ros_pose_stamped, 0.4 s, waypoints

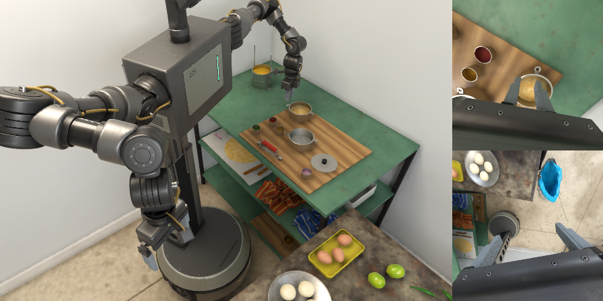R 372 -516 464, 0 0 -100, 0 -100 0, 110. L 207 611 126, 0 1 -100, 11 99 1, 28. Base. Camera 722 -780 1163, -40 60 -70, 85 52 -4
right_pose: {position: {x: 0.3719, y: -0.5155, z: 0.4643}, orientation: {x: 1.000, y: 0.000, z: 0.000, w: 0.000}}
right_gripper: {position: 0.1100}
left_pose: {position: {x: 0.2068, y: 0.6109, z: 0.1263}, orientation: {x: -0.056, y: -0.998, z: -0.006, w: 0.002}}
left_gripper: {position: 0.0285}
base: {forward: 0.0000, left: 0.0000, turn_left: 0.000}

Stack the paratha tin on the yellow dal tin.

right_pose: {position: {x: 0.3724, y: -0.5156, z: 0.4643}, orientation: {x: 1.000, y: 0.000, z: 0.000, w: 0.000}}
left_pose: {position: {x: 0.2653, y: 0.5767, z: 0.1013}, orientation: {x: -0.032, y: -0.999, z: -0.002, w: -0.001}}
